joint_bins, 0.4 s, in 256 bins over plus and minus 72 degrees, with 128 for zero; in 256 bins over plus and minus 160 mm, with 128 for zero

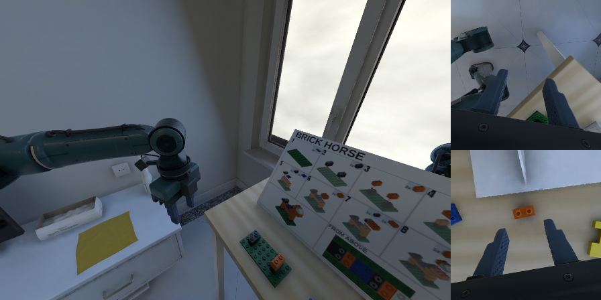R joints 99 71 -106 67 -70 100 -137, 413 -503 60, -25 26 -93, 73 69 0, 46. L joints 101 40 -90 116 101 -93 -39, 385 126 123, 0 0 -100, 90 -43 0, 46. Torso joints 232. Base. Camera 120 4 448, 88 4 -48, 4 -100 0

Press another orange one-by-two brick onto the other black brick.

127 129 128 131 128 126 129 108 128 128 128 128 128 128 128 108 128 128 128 128
